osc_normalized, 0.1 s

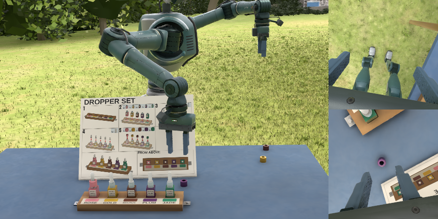R 100 -643 134, 0 -1 -100, -96 28 0, 42. L 461 62 351, 0 0 -100, 0 -100 0, 110. Base. Camera 187 -1943 612, -9 96 -25, 100 8 -4

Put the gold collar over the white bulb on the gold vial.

[0.087, 0.060, -0.018, -0.002, 0.001, 0.244, 0.24, 0.000, 0.000, 0.000, 0.000, 0.000, 0.000, -1.00, 0.000, 0.000, 0.000]
